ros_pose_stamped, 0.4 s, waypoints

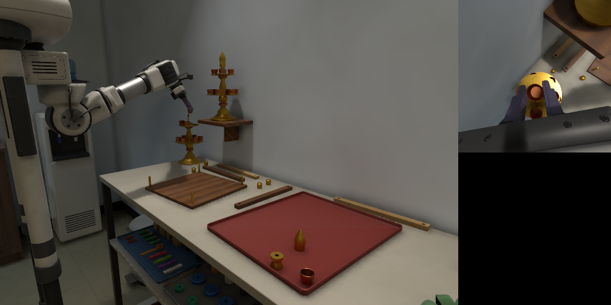R 844 286 280, 41 -28 -87, -57 -82 0, 27. Base. Camera 58 -953 387, 62 75 -22, 77 -64 -1
pose: {position: {x: 0.8444, y: 0.2862, z: 0.2796}, orientation: {x: 0.921, y: -0.290, z: 0.247, w: 0.077}}
gripper: {position: 0.0266}
base: {forward: 0.0000, left: 0.0000, turn_left: 0.000}

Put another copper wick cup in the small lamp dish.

pose: {position: {x: 0.8546, y: 0.2789, z: 0.2624}, orientation: {x: 0.921, y: -0.290, z: 0.247, w: 0.077}}
gripper: {position: 0.0146}
